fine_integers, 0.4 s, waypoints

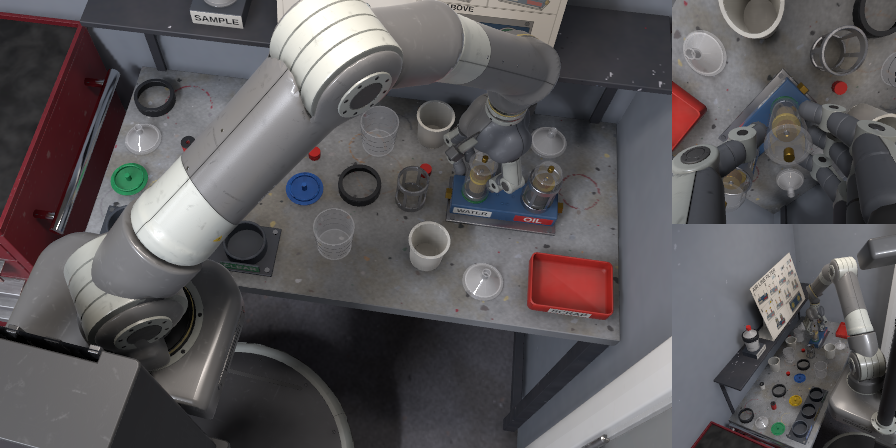R 492 -407 129, 2 1 -100, 69 72 2, 43, tips 0 -30 176, 30 24 177, 0 36 179, -30 23 177. Base. Camera -183 -330 1199, 43 12 -90, 24 -97 -1
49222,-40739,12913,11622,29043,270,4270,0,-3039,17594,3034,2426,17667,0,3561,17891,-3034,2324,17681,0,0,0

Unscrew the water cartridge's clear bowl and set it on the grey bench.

49448,-40794,12824,-1363,31381,278,2810,0,-2083,17340,3034,2416,17672,0,2078,17580,-3034,2314,17687,5,-1,-2
